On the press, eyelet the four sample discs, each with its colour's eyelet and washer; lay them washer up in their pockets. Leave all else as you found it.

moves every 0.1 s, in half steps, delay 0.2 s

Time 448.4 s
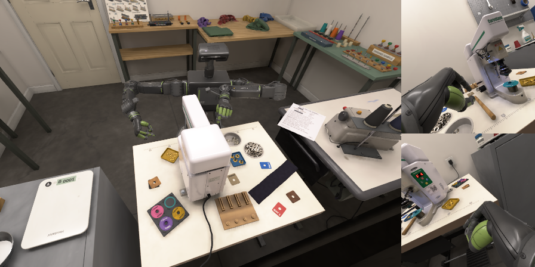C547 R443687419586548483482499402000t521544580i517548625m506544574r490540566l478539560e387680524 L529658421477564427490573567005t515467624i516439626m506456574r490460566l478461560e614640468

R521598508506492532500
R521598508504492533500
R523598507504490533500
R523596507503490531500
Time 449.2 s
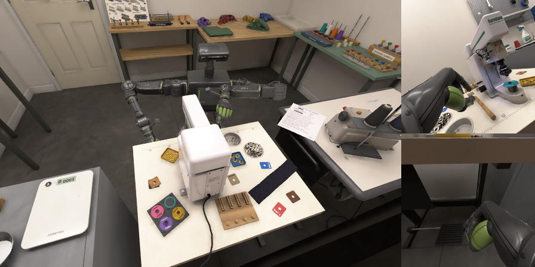C547 R450732423557582497497498400000t521544580i517548625m506544574r490540566l478539560e386675515 L529658421477564427490573567005t515467624i516439626m506456574r490460566l478461560e614640468

R528590506493490523500
R529588508493490523500
R530592507492488521500
R532594506492488521500
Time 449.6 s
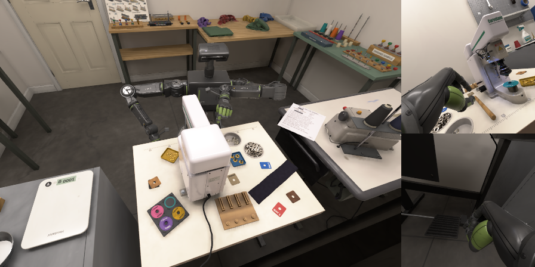C547 R456753425542591497506494400000t521544580i517548625m506544574r490540566l478539560e388676503 L529658421477564427490573567005t515467624i516439626m506456574r490460566l478461560e614640468

R532596506490488522500
R532594506490488522500
R533596503492488521500
R535594499492488521500
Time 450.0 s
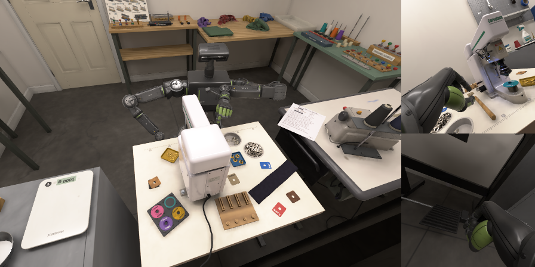C547 R462775426528596495516490402000t521544580i517548625m506544574r490540566l478539560e392684489 L529658421477564427490573567005t515467624i516439626m506456574r490460566l478461560e614640468

R540594492494490518500
R543590482494494513500
R547586473496496509500
R550582464e571564458
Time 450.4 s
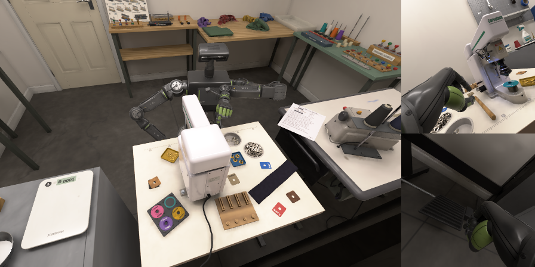C547 R470796425515598492525488404000t521544580i517548625m506544574r490540566l478539560e402700478 L529658421477564427490573567005t515467624i516439626m506456574r490460566l478461560e614640468

R549574458499498503500e574560463
R549572458e575558472
R540564466498500501500e568552484
R526556477e556544496
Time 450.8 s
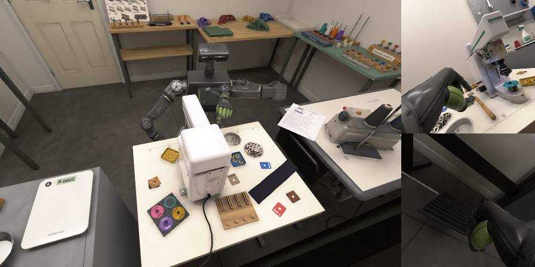C547 R481814417512599491528488405000t521544580i517548625m506544574r490540566l478539560e417714470 L529658421477564427490573567005t515467624i516439626m506456574r490460566l478461560e614640468

R510546486e541536505
R504538495e530530510
R499522498
R500508500
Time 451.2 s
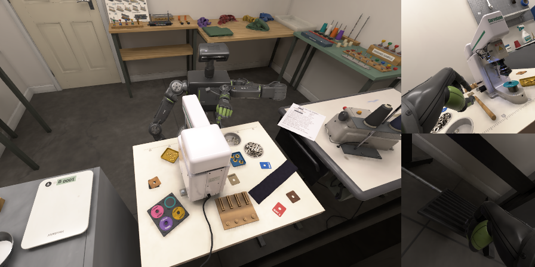C547 R486826413512599491527488405000t521544580i517548625m506544574r490540566l478539560e429724468 L529658421477564427490573567005t515467624i516439626m506456574r490460566l478461560e614640468

hold
hold
hold
hold
hold
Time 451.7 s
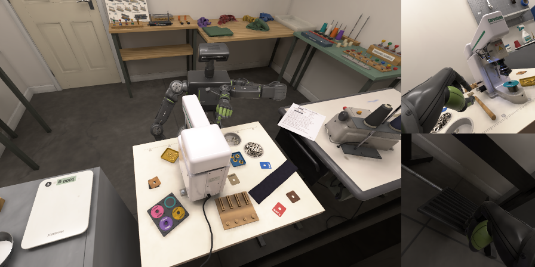C547 R486828413512599491527488405000t521544580i517548625m506544574r490540566l478539560e432727469 L529658421477564427490573567005t515467624i516439626m506456574r490460566l478461560e614640468

R499496498
hold
R499498498
hold
R500498500
R500500500
R499510503
R499520503
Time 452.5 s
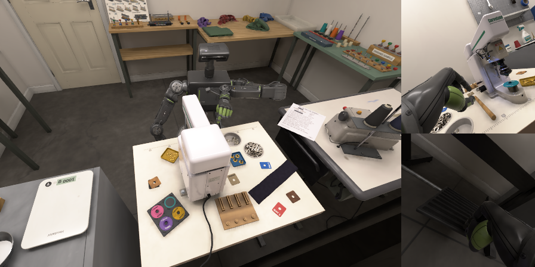C547 R486828412512599491527488405000t521544580i517548625m506544574r490540566l478539560e432727469 L529658421477564427490573567005t515467624i516439626m506456574r490460566l478461560e614640468

R500524504
R499522503
R497526507i500501500
R497538511
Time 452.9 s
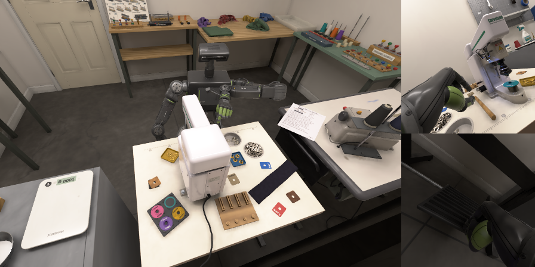C547 R486831412512599490527487405000t521544580i517546624m506544574r490540566l478539560e434729471 L529658421477564427490573567005t515467624i516439626m506456574r490460566l478461560e614640468

R497544514i499505502
R497546518i499508503
R497548518
R497546521i498512504e532526518
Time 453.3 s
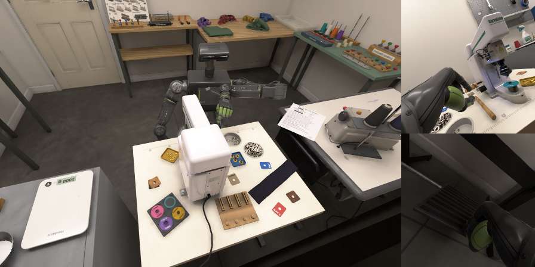C547 R486834411513599489527486405000t521544580i519541621m506544574r490540566l478539560e437732473 L529658421477564427490574567005t515467624i516439626m506456574r490460566l478461560e614640468

R499538517i497513505e526520512
Ri497514505
Ri497516505
R498532520i497515506
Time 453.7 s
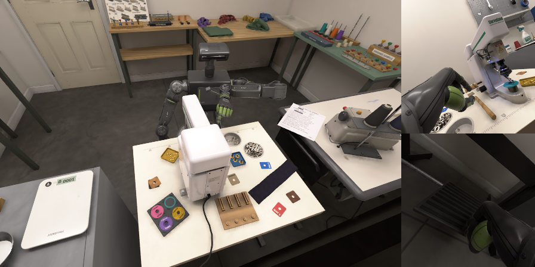C547 R486837412513599489526486405000t521542581i519539621m506544574r490540566l478539560e440735474 L529658421477564426490574567005t515467624i516439626m506456574r490460566l478461560e614640468

Ri497517506
Ri496520506
Ri497518506
Ri496521507
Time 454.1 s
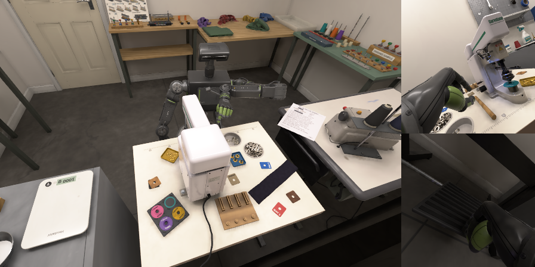C547 R486837411513599489526486405000t521543580i519538620m506544574r490540566l478539560e440735474 L529658421477564426490574567005t515467624i516439626m506456574r490460566l478461560e614640468

R498524520i496522508
R499506517i496523508
R501488513
R501470509
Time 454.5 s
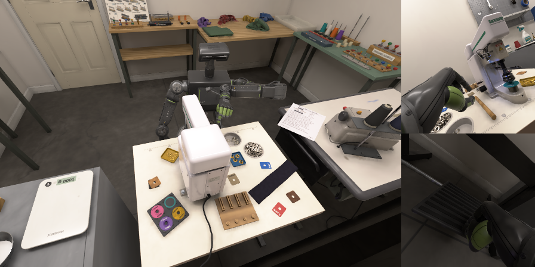C547 R486837411513599490526486404000t521544580i519539620m506544574r490540566l478539560e439734474 L529658421477564426490574567005t515467624i516439626m506456574r490460566l478461560e614640468

R500454507i497517505
R495430508i499505502e449446478
R483406515i501492499e432430481
R466408533i502489498e421430502
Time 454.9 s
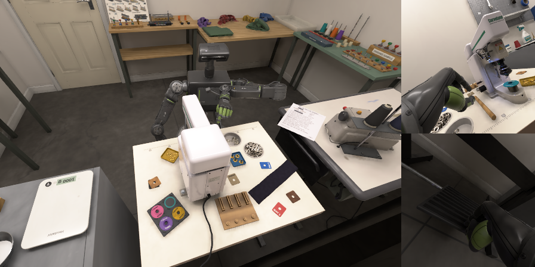C547 R486829413512599491527488405000t521544580i515560627m506544574r490540566l478539560e432728470 L529658421477564427490573567005t515467624i516439626m506456574r490460566l478461560e614640468

R452416544e419434522
R447418547501502497500i501495499e421436533
R447416543502502496500
R450412536503504493500
